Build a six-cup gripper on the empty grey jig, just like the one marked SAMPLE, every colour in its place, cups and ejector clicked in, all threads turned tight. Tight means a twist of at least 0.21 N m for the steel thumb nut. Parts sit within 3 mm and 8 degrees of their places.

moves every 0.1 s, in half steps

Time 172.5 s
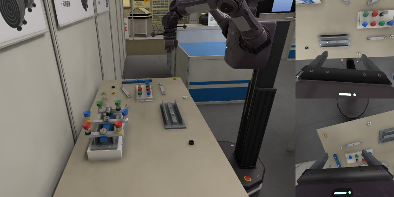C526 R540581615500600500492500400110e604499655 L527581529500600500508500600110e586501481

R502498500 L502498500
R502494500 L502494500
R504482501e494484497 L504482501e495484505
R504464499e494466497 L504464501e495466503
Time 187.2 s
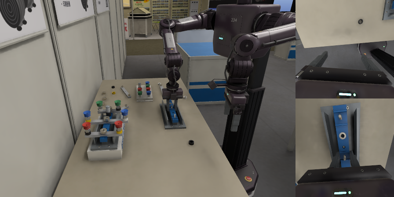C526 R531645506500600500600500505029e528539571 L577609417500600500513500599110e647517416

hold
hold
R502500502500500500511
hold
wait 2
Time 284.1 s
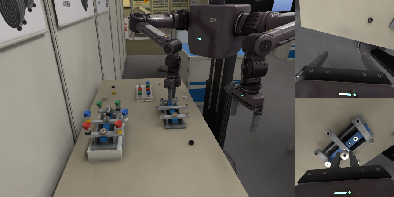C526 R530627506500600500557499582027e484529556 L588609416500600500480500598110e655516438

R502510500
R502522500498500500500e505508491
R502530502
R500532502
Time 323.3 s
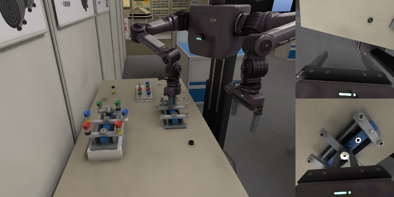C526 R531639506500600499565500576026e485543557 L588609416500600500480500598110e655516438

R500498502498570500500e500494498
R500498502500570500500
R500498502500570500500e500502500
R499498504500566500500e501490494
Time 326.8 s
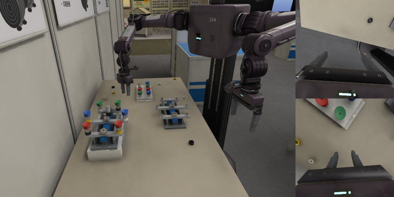C526 R459635544501600500566500425041e479533608 L588609416500600500480500598110e654516438

R399506555500540502500
R400506556502540502500e498502490
R402506556502538500500e494502475
R407506551500532500500e493510469
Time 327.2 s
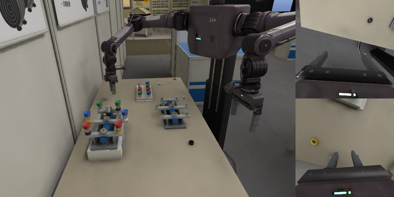C526 R436637556501600500540500409041e479534607 L588609416500600500480500598110e655516438

R421510543500522502500e493512465
R440512533500512502500
R462514523
R482512511
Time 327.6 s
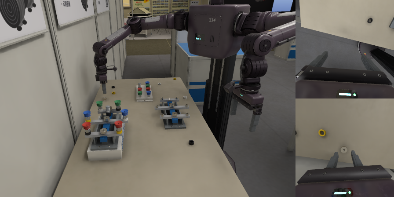C526 R422640564501600500530500405041e478537601 L588609416500600500480500598110e655516438

hold
R502498502
hold
R502498502
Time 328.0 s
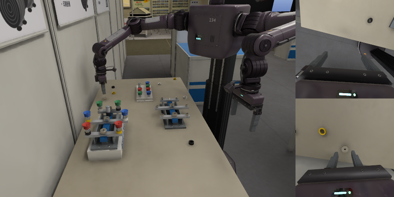C526 R421641564500600500530500405041e478537600 L588609416500600500480500598110e655516438

R502506502
R502522500
R502536500
R502544500
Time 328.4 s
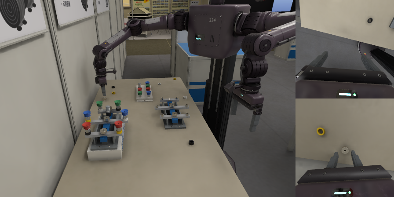C526 R421645564500600500530500405041e478540598 L588609416500600500480500598110e655516438

R504542501500500502500
R504530501
R502516502
hold
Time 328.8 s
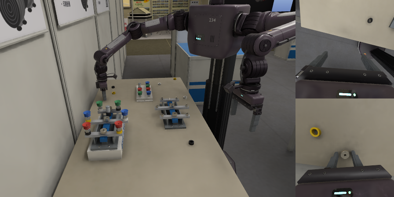C526 R421653564500600500530500405041e478544596 L588609416500600500480500598110e655516438

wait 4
R504498501
hold
R504496501
hold
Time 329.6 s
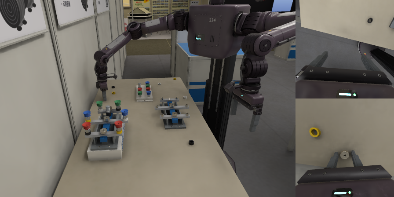C526 R421653564500600500530500405041e478544596 L588609416500600500480500598110e655516438

hold
R504498501500500500460
hold
hold
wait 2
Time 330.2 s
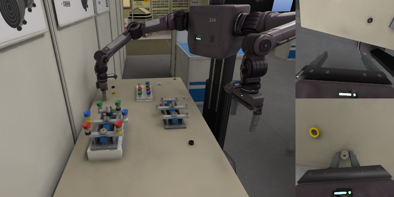C526 R421653564500600500530500405027e478544596 L588609416500600500480500598110e655516438

hold
hold
R506486499
R517472496500498500500
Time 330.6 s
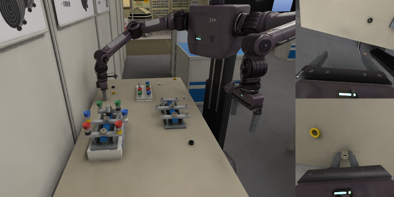C526 R422651563500600500530500405026e478543597 L588609416500600500480500598110e655516438

R542462490500488500500
R571458483500476500500
R586464477500460500500e504470543
R589474475500446498500e506474529
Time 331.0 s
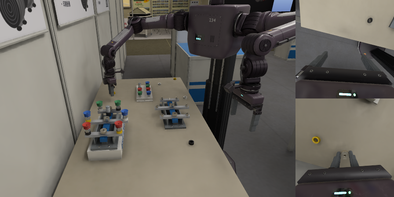C526 R437643559499600500552501415026e479537608 L588609416500600500480500598110e655517438

R589480475500440498500e505480521
R587480473500438498500
R587482475500438498500
R588482477500438500500
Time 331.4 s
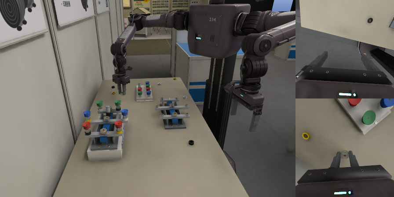C526 R456639553500600500585500448026e480533613 L588609416500600500480500598110e654516438

R589480475498440500500
R589480475500440498500
R587480475500440498500
R585482474500438500500e493492481
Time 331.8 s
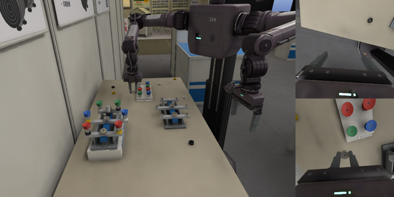C526 R475635547500600500600500492026e480532614 L588609416500600500480500598110e654516438

R585482474500438500500e489490476
R587482475500440500500e491494466
R588480477500440498500e488492460
R586480477500438498500
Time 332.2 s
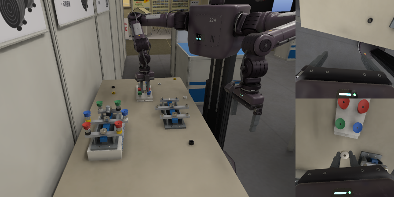C526 R495631542500600500592500539026e479530608 L588609416500600500480500598110e655516438

R586482477500438500500
R586482477500440500500
R587482475500440500500
R587482475500442500500e496492420
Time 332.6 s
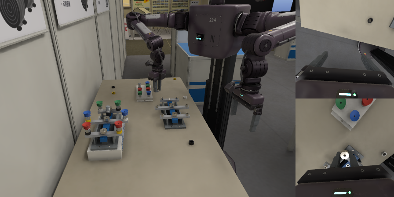C526 R513627536500600500564500576026e477529594 L588609416500600500480500598110e654516438

R586486477500452498500e501492411
R580490478500466498500
R561498485500482500500
R538506492500494500500
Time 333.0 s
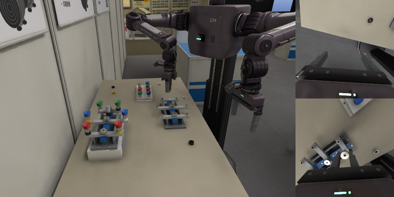C526 R529626531500600501546500589026e478529576 L588609415500600500480500598110e655517438

R518506499
hold
R500500502
hold
